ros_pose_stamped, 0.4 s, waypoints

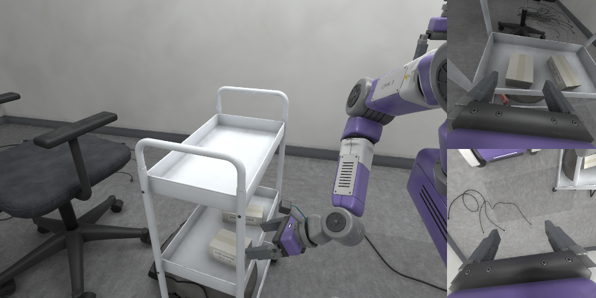R 476 67 820, 0 0 -100, 0 100 0, 94. L 153 469 432, 17 82 -55, 98 -21 0, 94. Camera -383 400 977, 85 25 -46, 28 -96 -2
right_pose: {position: {x: 0.4765, y: 0.0675, z: 0.8201}, orientation: {x: 0.000, y: 1.000, z: 0.000, w: 0.000}}
right_gripper: {position: 0.0940}
left_pose: {position: {x: 0.1527, y: 0.4695, z: 0.4323}, orientation: {x: -0.683, y: -0.555, z: -0.370, w: 0.298}}
left_gripper: {position: 0.0940}

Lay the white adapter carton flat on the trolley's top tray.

left_pose: {position: {x: 0.1659, y: 0.5359, z: 0.3888}, orientation: {x: -0.689, y: -0.559, z: -0.358, w: 0.289}}
